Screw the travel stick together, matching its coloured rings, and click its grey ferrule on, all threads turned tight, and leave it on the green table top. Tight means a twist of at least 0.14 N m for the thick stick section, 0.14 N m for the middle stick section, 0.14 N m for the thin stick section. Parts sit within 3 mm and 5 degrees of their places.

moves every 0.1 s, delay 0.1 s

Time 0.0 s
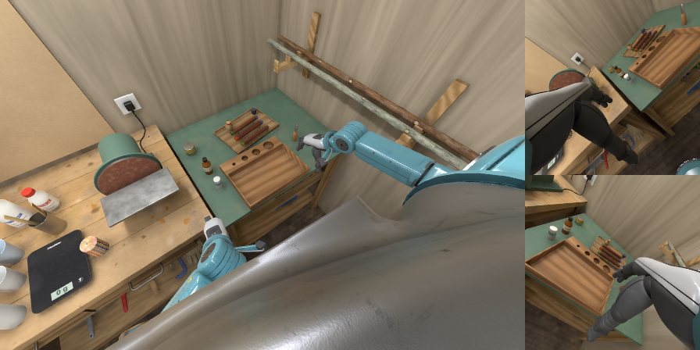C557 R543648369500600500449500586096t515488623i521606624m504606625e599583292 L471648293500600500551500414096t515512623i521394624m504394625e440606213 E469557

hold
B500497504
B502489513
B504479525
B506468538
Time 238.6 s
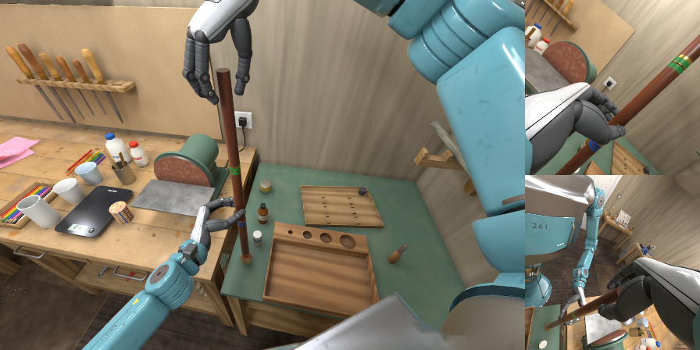C544 R486529332499600500421499439032t515523624i521571626m504570625e562509323 L484607332586509550550500414018t516471624i523439625m503438625e417604226 E478544

hold
hold
hold
hold
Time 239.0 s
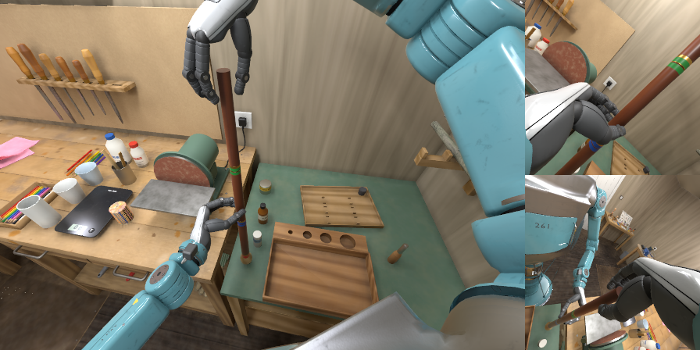C544 R486529332500600500421500439032t515523624i521571626m504570625e561509323 L484607332586509550550500414018t516471624i523439625m503438625e417604226 E478544

R500501500500501499500t500505500i500494500m500495500
R499501500500502499500
R499501500500502500500t500505500i500494500m500495500
Rt500504500i500494500m500495500
R501501501500501500500t500504500i500494500m500495500
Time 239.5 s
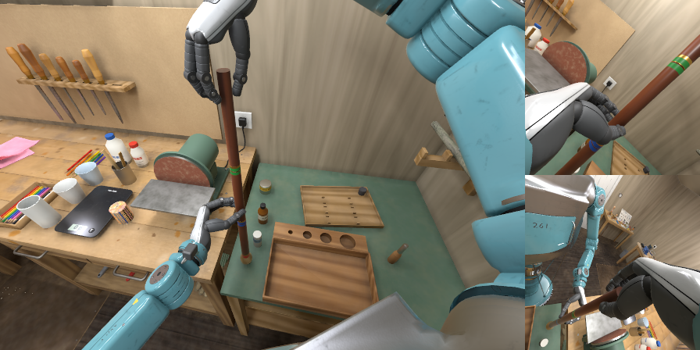C544 R485530332500600500419500441021t515528624i521564626m504565625e562509323 L484607332586509550550500414018t516471624i523439625m503438625e417604226 E478544

Rt500499500i500494500m500495500
R500500501500501500500i500498500m500495500
R500500501500502500500t500504499i500497499m500499500
R500500500500505500500t501514497i500493498m500499499
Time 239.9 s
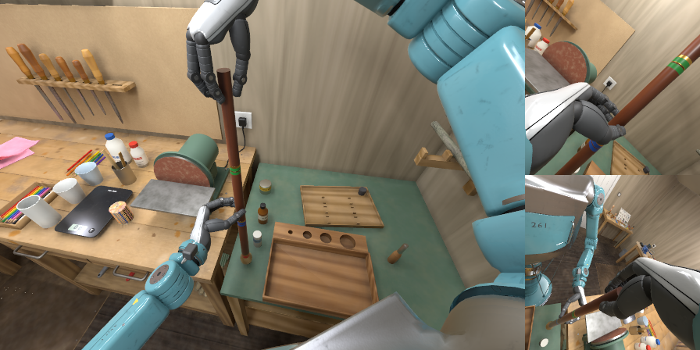C544 R485530332500600500419500442017t515527625i521560626m504560626e562509322 L484607332586509550550500414018t516471624i523439625m503438625e417604226 E478544

R500500500500509500500t502521494i500488496m500497498
R500500501500519500500i499488495m500495497
R499500501500529500500t502518494i499487495m501493497
R500500501500542500500e530486488
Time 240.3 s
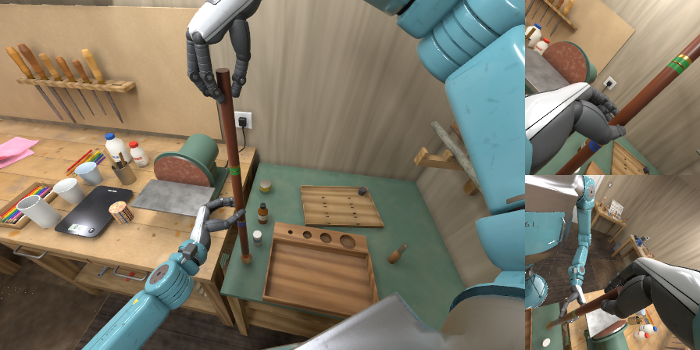C544 R485530332501600500411500455013t514531624i521558626m504560625e566509322 L484607332586509550550500414018t516471624i523439625m503438625e417604226 E478544

R500500500500552500500t503515496i499489497m501494498
R500500500500556500500t503516495i499489496
R499500500500557501500t503518494i499487495m500493497e509469479
R499500501500557501500t504521493i499486494m500492497
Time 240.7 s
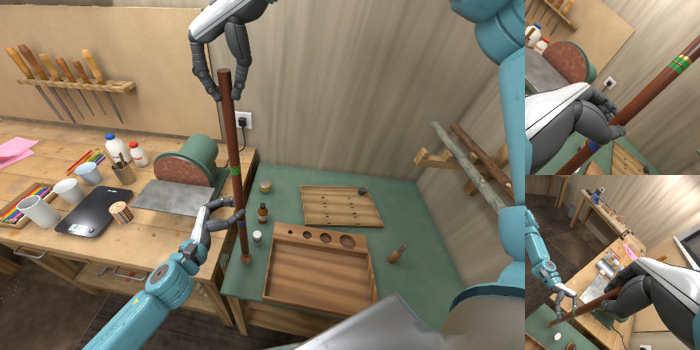C544 R485530332501600500406501533013t514531624i522558626m504560625e577497313 L484607332586509550550500414018t516471624i523439625m503438625e417604226 E478544

R499500501500557501500e483462478
R499500501500558500500
R500500501500558500500
R500500502500558501500e453472479
